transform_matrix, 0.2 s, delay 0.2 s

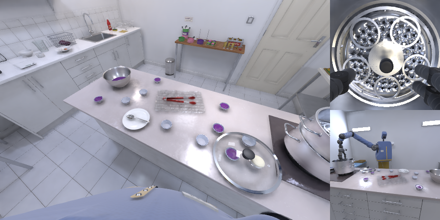R 485 -767 290, 0 -1 -100, 100 -4 0, 97, tips 0 -60 177, 15 59 178, -15 59 178. Base. Head 10 48. Camera 130 4 665, 66 12 -74, 18 -98 -1
matrix: 0.041 0.999 0.004 0.485 0.999 -0.041 -0.012 -0.767 -0.011 0.005 -1.000 0.290; gripper: 0.097; thumb: 0.000 -0.060 0.177; index: 0.015 0.059 0.178; middle: -0.015 0.059 0.178
base: 0.000 0.000 0.000
head: 0.181 0.839

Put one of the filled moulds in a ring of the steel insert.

matrix: 0.046 0.999 0.004 0.485 0.999 -0.046 -0.012 -0.767 -0.012 0.004 -1.000 0.315; gripper: 0.098; thumb: 0.000 -0.061 0.177; index: 0.015 0.060 0.178; middle: -0.015 0.060 0.178
